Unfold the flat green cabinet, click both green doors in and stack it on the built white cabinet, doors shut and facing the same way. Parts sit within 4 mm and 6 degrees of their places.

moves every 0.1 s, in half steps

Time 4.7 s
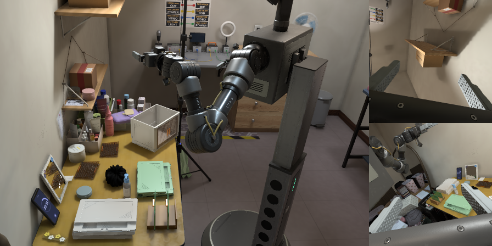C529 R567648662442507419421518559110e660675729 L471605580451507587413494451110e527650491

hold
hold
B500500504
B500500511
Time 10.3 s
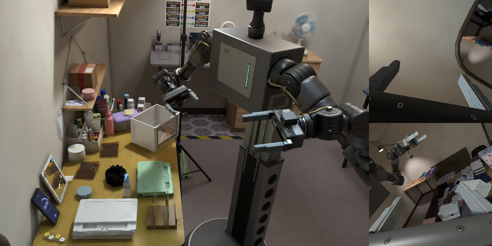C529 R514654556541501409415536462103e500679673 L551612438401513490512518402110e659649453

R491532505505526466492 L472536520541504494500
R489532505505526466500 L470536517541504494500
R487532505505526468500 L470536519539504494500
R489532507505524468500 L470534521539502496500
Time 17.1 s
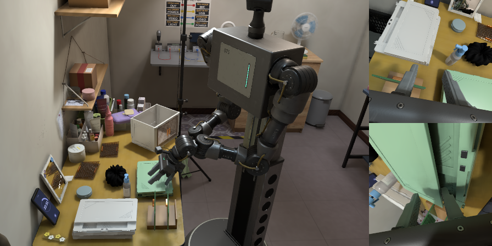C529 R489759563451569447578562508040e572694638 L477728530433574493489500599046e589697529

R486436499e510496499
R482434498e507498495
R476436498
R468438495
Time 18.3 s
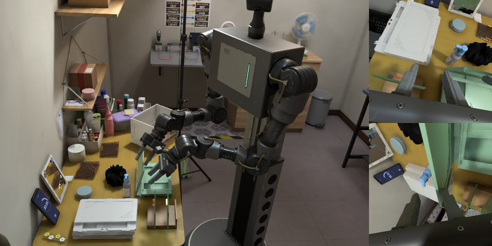C529 R463730560451569447578562508040e554699634 L477728530433574493489500599046e589697529

R460502498501498484500e433508482
R483514506503498472500e436504470
R497522512505500464500
R503524512505500462500 L504502504500500498500
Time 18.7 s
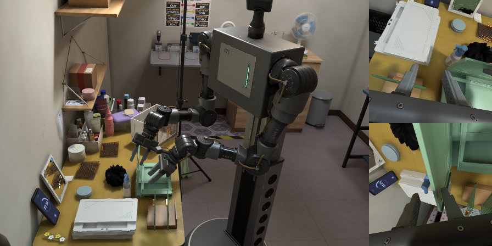C529 R459732562465578449589546509040e541700628 L477728530433574492489500599046e589697529

R505524511504500462500e412494452 L521514530501500490500e495500487
R501520508504500462500e386488493 L539526560502500480500e490500481
R499518508503498464500e353478569 L549532573502500476500e485498489
R503520512505498464500e348464602 L547532573502500476500e482496502
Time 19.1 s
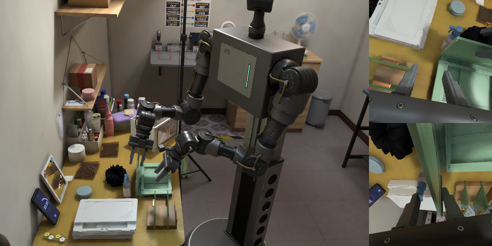C529 R459735562482585450596526510040e520698628 L484732539441581493489500599046e587697527

R508526521506498460500e363454590 L544536568502500476500e482496502
R506524517504500460500e384448558 L540542564504500478500e482496496
R505516511503500470500e421460533 L528534541503500484500e487498487
L515518515e490498479
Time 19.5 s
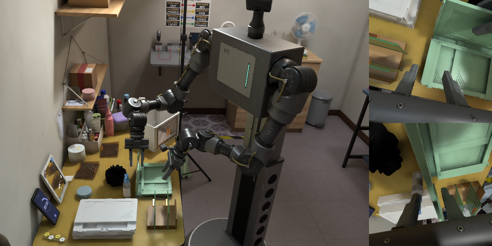C529 R460740566504588453599501510040e497689642 L492740552454589495488500599046e584697526

R506500501501498494460 Le492500475
L501522506500502498500
R500500502 L501552514500502496500e510502523
L497578514500500496500e508500521
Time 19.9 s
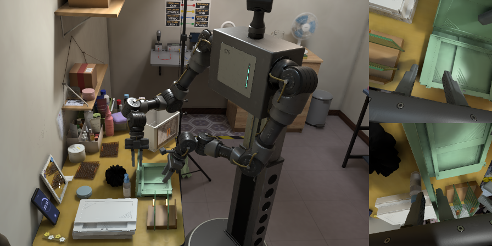C529 R460740566505588453599500511015e496688642 L492747554456590495489500599046e584697526

L491588505e496498504
L490568499e492498495
L496530498
R502500498500500500500 L500504500502500500500
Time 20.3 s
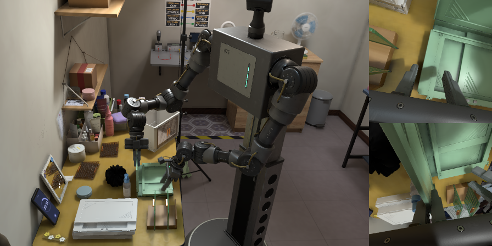C529 R460740566505588453599500511006e496688642 L490758554456590495489500599046e583696526

hold
hold
hold
L498500498
hold
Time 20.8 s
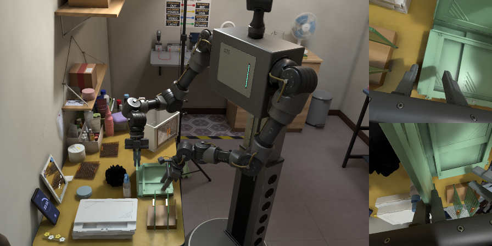C529 R460740566505588453599500511006e496688642 L490758554456590495488500599046e584696526

hold
R502500498
hold
hold
R500500500
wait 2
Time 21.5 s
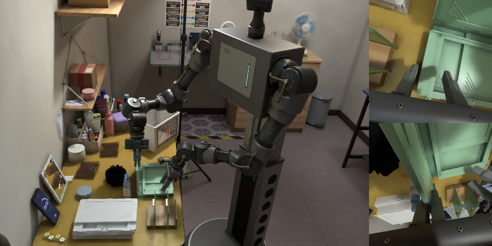C529 R460740566505588453599500511006e496688642 L490758554456590495488500599046e583696526

Le492498479
Le485498462
Le482496456
L500502500e483496466
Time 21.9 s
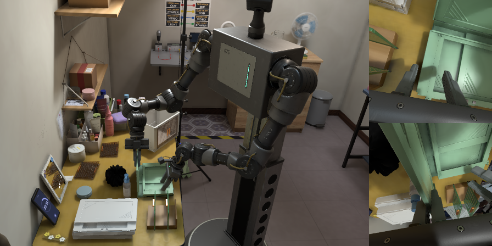C529 R460740566505588453599500511006e496688642 L490758554456590495488500599046e581696520

L494512499e485496485
L490524499500502500500
L486528499
L486528499
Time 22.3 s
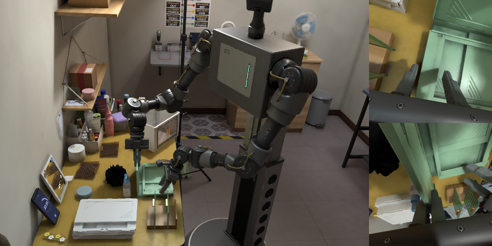C529 R460740566505588453599500511006e496689642 L488763553456590495489500599046e578695519

L486530497e483492508
L488526497e482492504
L494516497
hold
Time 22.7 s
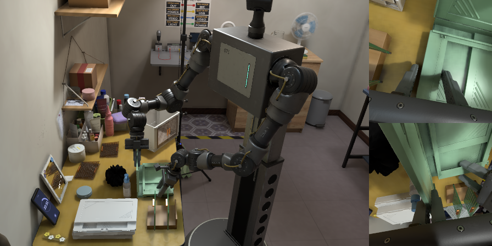C529 R460740566505588453599500511006e496688642 L486767553456590495489500599046e575694520

hold
L500500500500500500497
L500500500
L500500500500500500497
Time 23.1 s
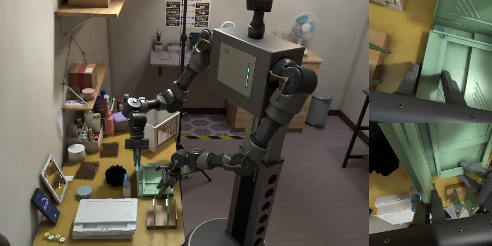C529 R460740566505588453599500511006e497688642 L486767553456590495489500599041e575694521

hold
L500500500500500500497
hold
L500500500500500500497
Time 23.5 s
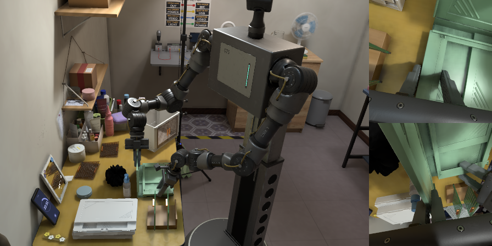C529 R460740566505588453599500511006e497688642 L486767553456590495489500599035e575694521

hold
L500500500500500500497
hold
L500494500
L502478498499500506500
L506460499499500512500
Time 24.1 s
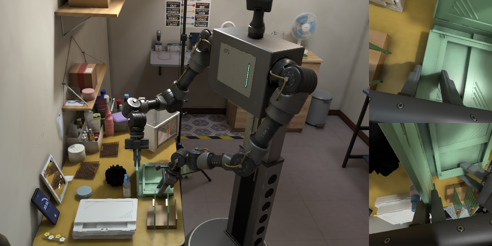C529 R460740566506588453599499511006e496688642 L486766553455589495489500599035e576694520

L514452501499500516500
L520454502499500514500
L524458502499500514500
L528462503499500514500
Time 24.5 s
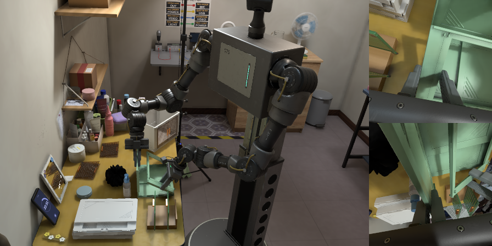C529 R460740566506588453599499511005e496688642 L490757553446584494490500599035e581696513

L534466503499500514500
L538470504499500514500
L540476504499500514500
L542480504499500514500e508500475
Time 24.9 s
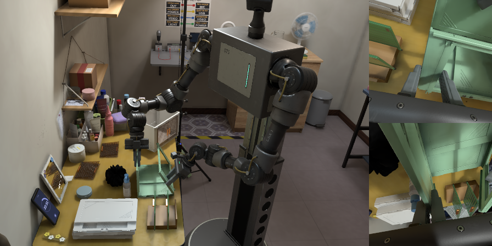C529 R460740566506588453599499511005e496688641 L497751554437578494490500599035e584696506

L544486506499500514500e510500483
L542492504499498512500e511502491
L528494503499498508500
L510498501
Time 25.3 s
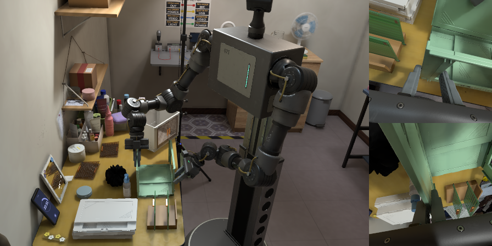C529 R460740566506588453599499511005e496688641 L505749555431572493489500599035e586696504

L502498502
hold
R498500502502500502528 L502498500500500500511
L502500500
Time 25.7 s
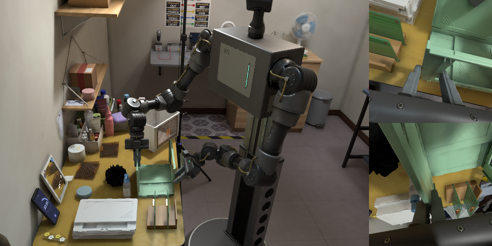C529 R460740566506588453599499511009e496688642 L505749555431572492489500599035e586696504

R500500500
hold
hold
L500500500
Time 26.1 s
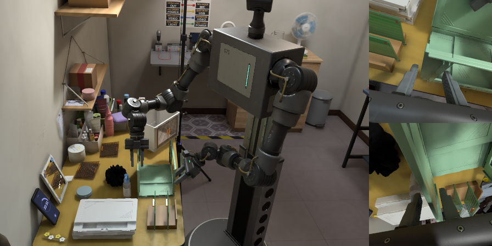C529 R460740566505588453599500511033e496688642 L505749555431572492489500599046e586696504

hold
hold
hold
R499480510e479484526 L502500498500502500500
R496448526e448458561 L504498498500502500460
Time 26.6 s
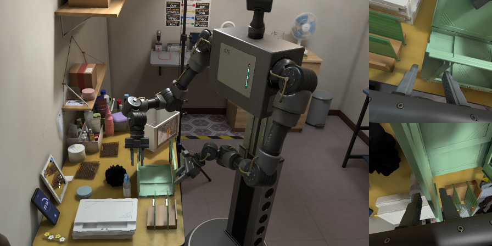C529 R460737567505588453599500510033e495688643 L505749555431572493490500599046e586696504

R499434536500494502500e433440574 L504498498500502500460
R505442533502486502500e434440560 L502498500500500500460
R516464524506478503500e445448535 L500500500500500500460
R521482512510470505505e451454513 L500500498500500500490
